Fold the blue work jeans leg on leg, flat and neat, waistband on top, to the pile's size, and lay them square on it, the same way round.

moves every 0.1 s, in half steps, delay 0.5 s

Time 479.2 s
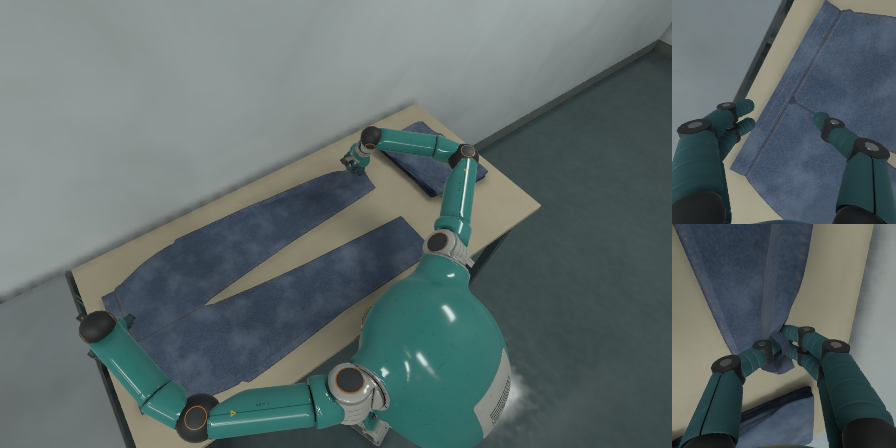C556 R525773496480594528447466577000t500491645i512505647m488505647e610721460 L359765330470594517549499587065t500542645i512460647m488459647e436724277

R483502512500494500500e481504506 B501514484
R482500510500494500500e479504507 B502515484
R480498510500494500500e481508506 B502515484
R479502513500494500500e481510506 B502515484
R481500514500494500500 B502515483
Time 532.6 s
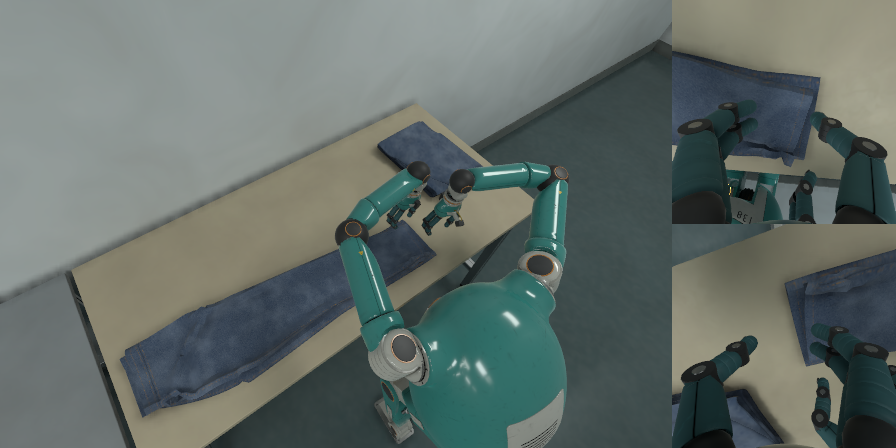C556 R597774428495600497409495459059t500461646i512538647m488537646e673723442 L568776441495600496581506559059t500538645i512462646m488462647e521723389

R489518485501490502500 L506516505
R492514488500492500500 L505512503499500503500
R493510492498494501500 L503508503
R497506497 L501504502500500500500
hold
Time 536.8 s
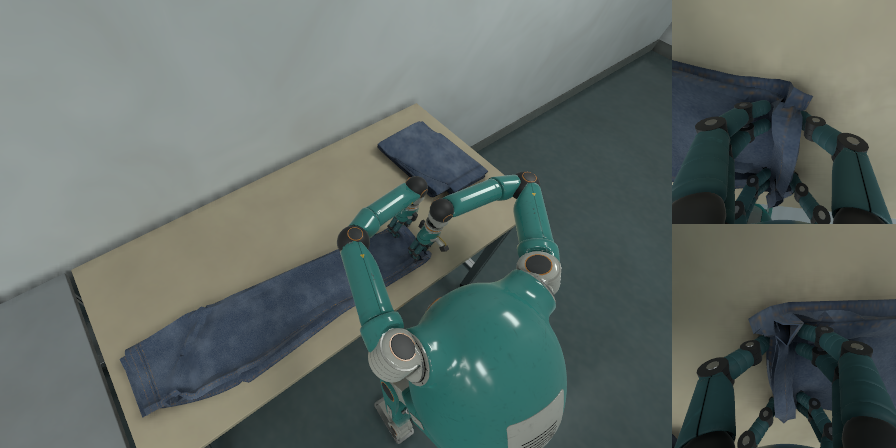C556 R585793418494600496420493441023t500479646i512520646m488519646e660735446 L569793440494600496581507559022t500518646i512479646m488479646e521731389

R497506497t500506500i500496501m500495500 L494506495t500494500i500506500m500505500
R497504497t500506500i500496501m500495500 L495506497t500494500i500505500m500505500
Rt500504499i500496500m500495500 Lt500493499i500505500m500505500
R500506500t500501499i500495500m500494500 Lt500498499i500506500m500506500
Ri500494500m500494500 Li500507499m500504499
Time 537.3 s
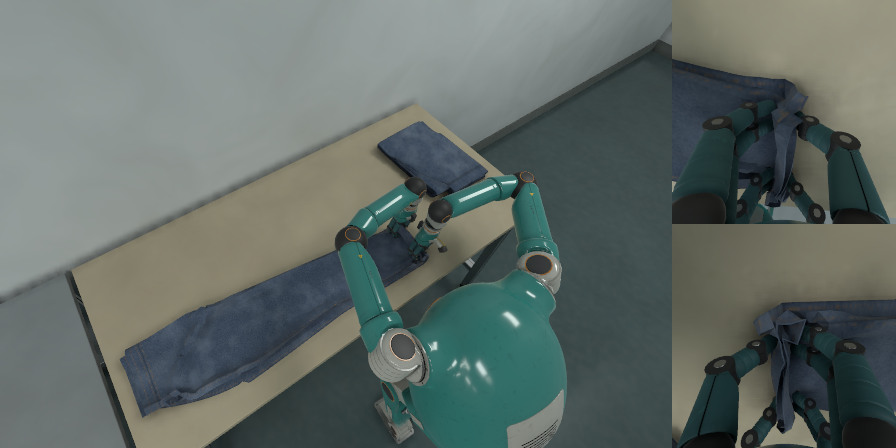C556 R584793417494600496420493441012t500485646i512515646m488513647e658735446 L568793440494600496581507559012t500513646i512484647m488484647e519731389

Rm500493499 Lt500490495i500507497m500507497
Rt500509497i500495498m500494497 Lt500477489i500515493m500515493
Rt500521490i500487493m500485492 Lt500467481i500522488m500523489
Rt500531483i500479489m500478488 Lt500467479i500524487m500524487
Rt500533480i500476487m500475486 Lm500524488
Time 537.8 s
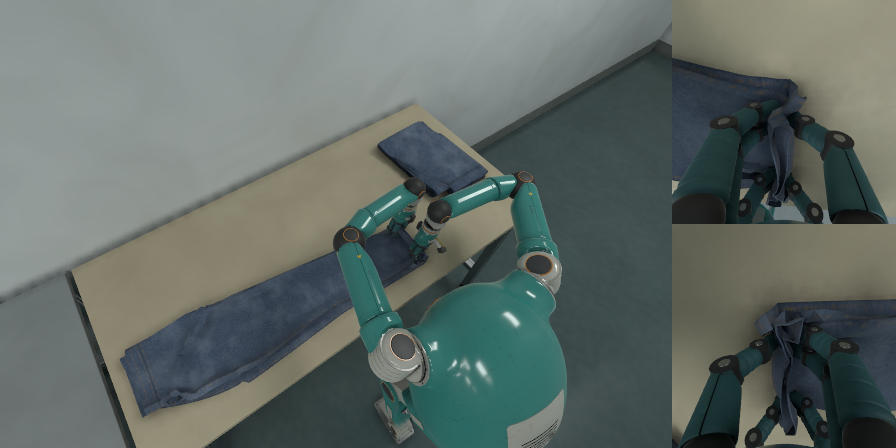C556 R583793416494600496420493441008t500485647i512512647m488509648e657735447 L567792439494600496581507559006t500512647i512488648m488488648e519731388

Rt500531481i500477488
hold
Rm500476487 L497506499
R497502497 L495502497
R494496495 L491496497
R491488492i500478489 L487488493
R486480490 L484480490
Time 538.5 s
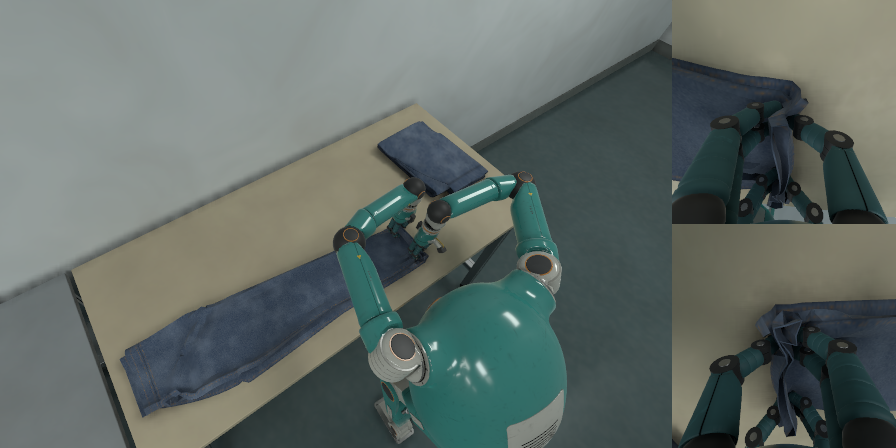C556 R583793416494600496420493441002t500489645i512509646m488507646e657735447 L567793439494600496581507559001t500508646i512489646m488489646e519731388

R481472487 L479474488502500499500
R478468484499500498500 L477468486
R476464482 L474464483
R473460479501500497500 L471460482499500498500
R473458479 L471458482
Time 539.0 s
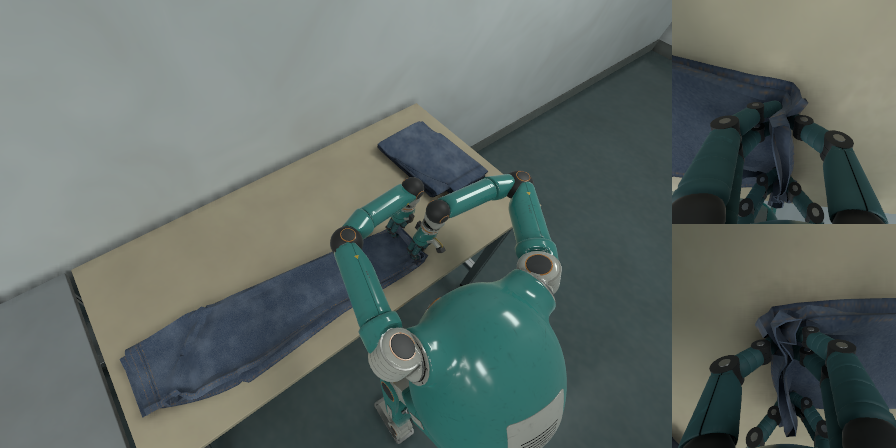C556 R581791415494600496420493441001t500489645i512508645m488507646e654734447 L565790438494600496581507559001t500508646i512490646m488490646e515730387

R473460479 L471460480501500497500
R473462479 L471460482
R471462480 L469460482i500523488
R471462480 L469462482
R473464481501500497500 L471464482
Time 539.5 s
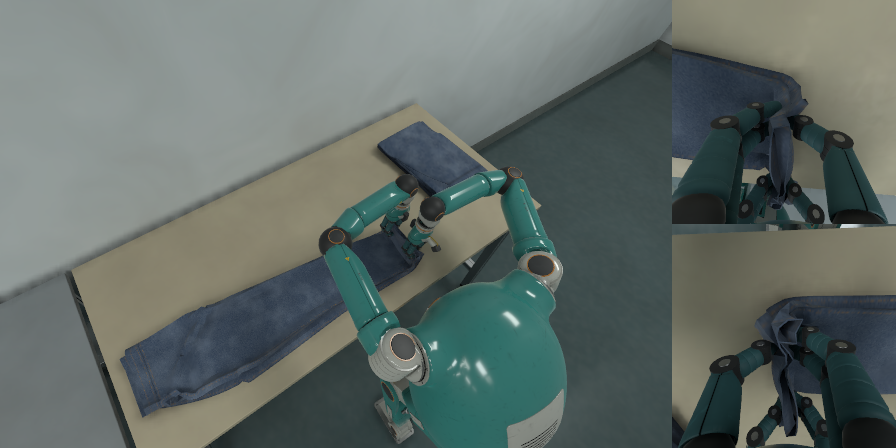C556 R574779410496600497419495441001t500489645i512508645m488507646e644729447 L557779432496600497581505558001t500508646i512490646m488490646e507725383

R473466479 L471464482502498499500
R473466479e462468487 L471464480
R471466480e467470487 L469466480499500498500
R471466480500500500500e464476486 L469468482499500498500
R473470479 L471470482
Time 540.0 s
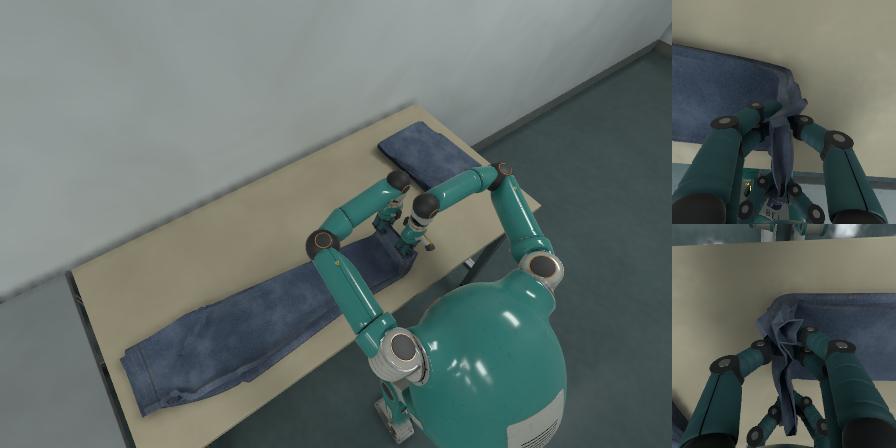C556 R567770405497600498419496441001t500489645i512508645m488507646e633723445 L550770428497600497581504559001t500508646i512490646m488490646e499719378

R473470481501500497500 L471468482502500499500
R473470481 L471470482
R471472480 L471472482
R471474480 L471474482
R473474479 L471474482499500498500
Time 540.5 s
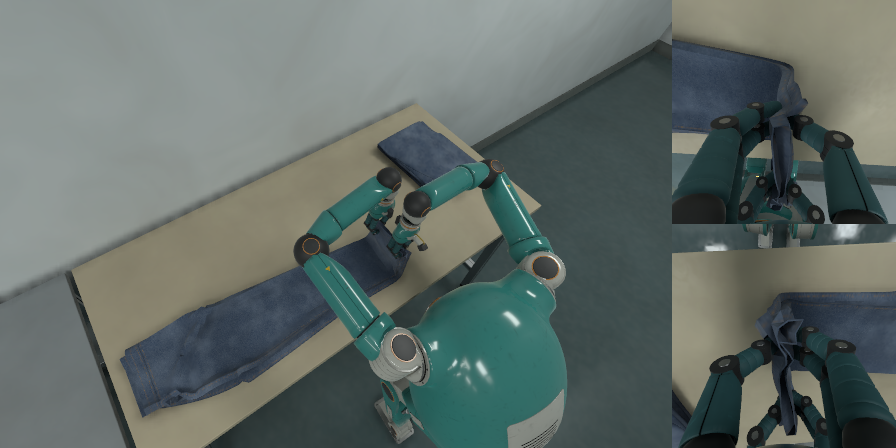C556 R559761400497600498419497441001t500489645i512508645m488507646e623717442 L542761422498600498581503559001t500508646i512490646m488490646e492715371

R473472479502500499500 L469474482
R473474481 L469476482502500499500
R476478482 L474478483
R478480484 L476480484e487476473
R481484487500500500500 L480482489e490474474
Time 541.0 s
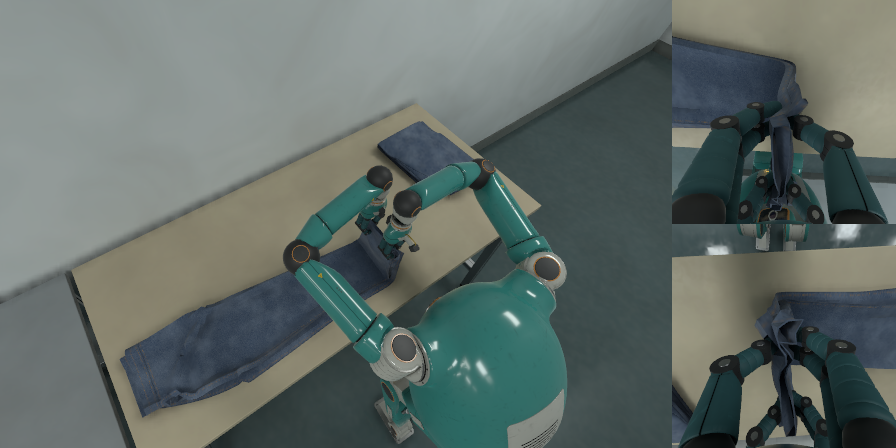C556 R551754394499600499419498441001t500489645i512508645m488507646e613712437 L535754417499600499581502559001t500508646i512490646m488490646e486712364

R484486488 L484486490e491482478
R489488491 L487490493e493490485
R492492494 L490492495499500498500e494494487
hold
R499500498
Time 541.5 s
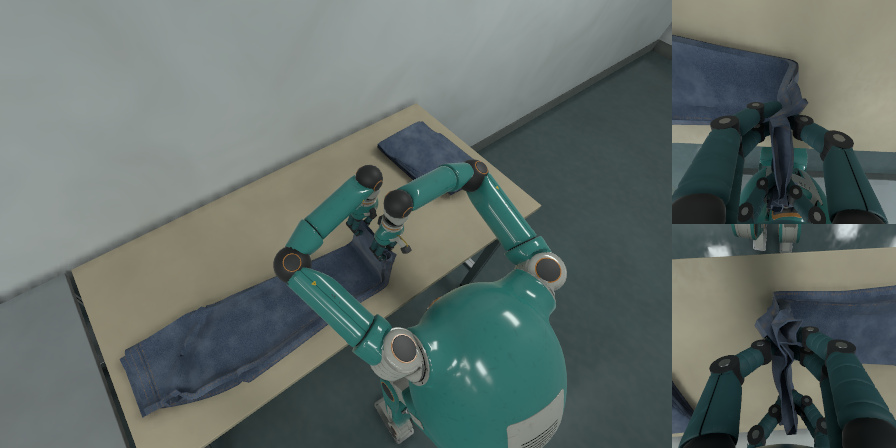C556 R544748390500600500419499441001t500489645i512508645m488507646e606708432 L528748412499600500581501559001t500508646i512490646m488490646e482708357

hold
hold
hold
hold
hold
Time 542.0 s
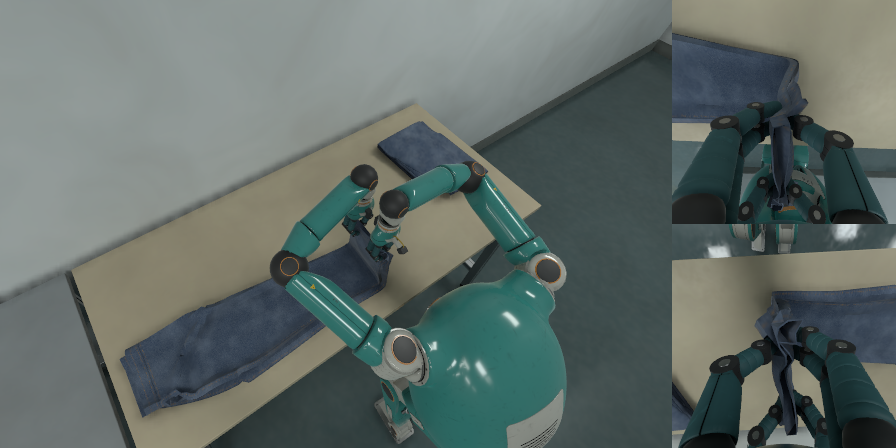C556 R543746389499600500419499441001t500489645i512508645m488507646e604707430 L526746411500600500581500559001t500508646i512490646m488490646e481706355

R503500501 L501500504
R505500503 L506500505 B500502501
R510500505 L508500506 B500504502
R511500507501502497500 L509502508 B500505502
R513500509 L512502511502502499500 B500506503
R518500511 L517500514 B500507503
R521500512500502500500e521498512 L519498515 B499509504
R521500512e526498515 L522500516 B499510504
R523500514500502500500e526500515 L524500516500502500500 B499511505
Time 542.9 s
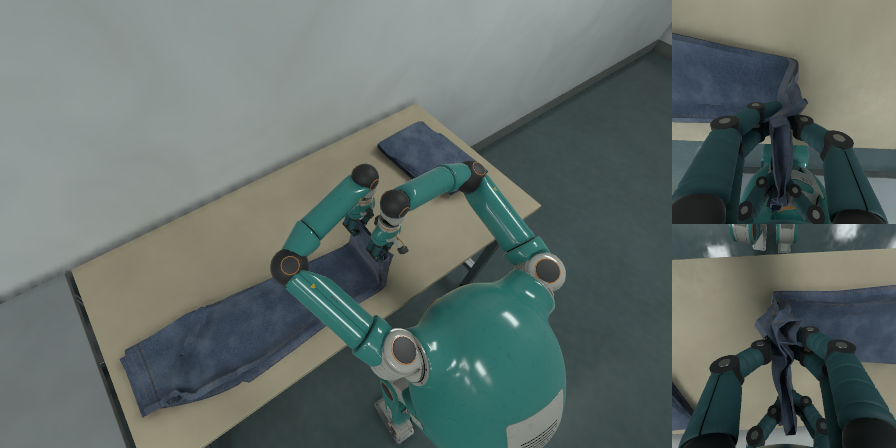C556 R543746389499600500419499441001t500489645i512508645m488507646e603707430 L526746411500600499581500559001t500508646i512490646m488490646e480706355

R526500517e526502515 L527500519 B499512505
R529500520500504500500e528504516 L530500522501502502500 B499513506
R531500520e533500517 L530500522501504502500 B500513506
R531500520 L532500522 B500514507
R532500522499502498500 L533500525500502500500 B499515507
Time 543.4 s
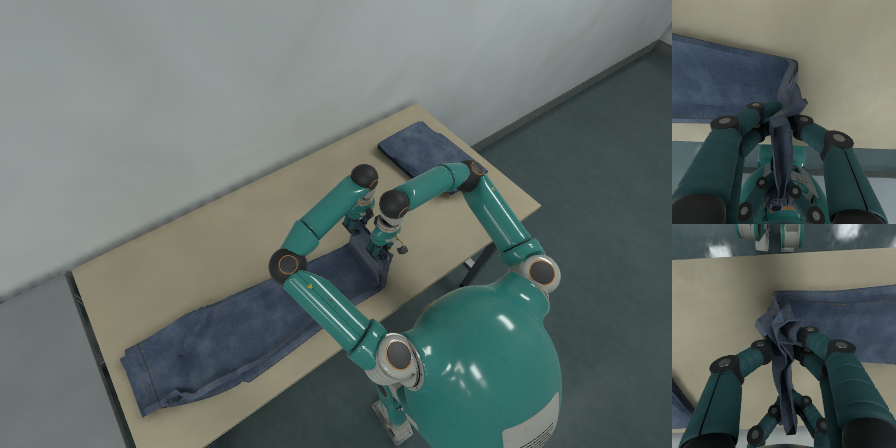C556 R543746389500600500419500441001t500489645i512508645m488507646e603707431 L526746411501600500581500559001t500508646i512490646m488490646e479705356

R534502521499504498500 L535502525500502500500 B499516507
R536500520500504500500 L536500522502504499500 B499516507
R536500522500504500500 L537500526 B499516507
R537500524 L538500528500502500500 B499517507
R537500524500502500500 L537500526500502500500 B499517507
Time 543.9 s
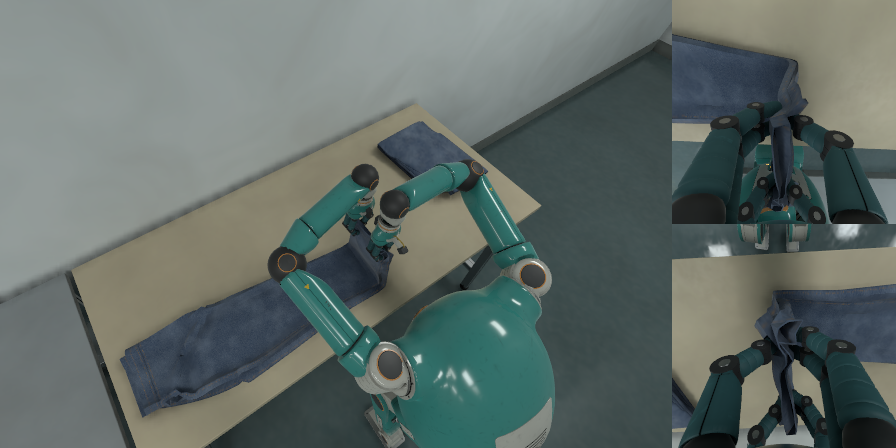C556 R543746389500600500419500441001t500489645i512508645m488507646e602707432 L526746412500600499581501559001t500508646i512490646m488490646e479705356

R536500522500504500500 L535500525500504500500 B499517508
R536500522 L537500526 B499516508
R534500523499504498500 L537500526502502499500 B499516507
R534500523 L535500525502502499500 B499516507
R534500521502502499500 L534500523500504500500 B499516507
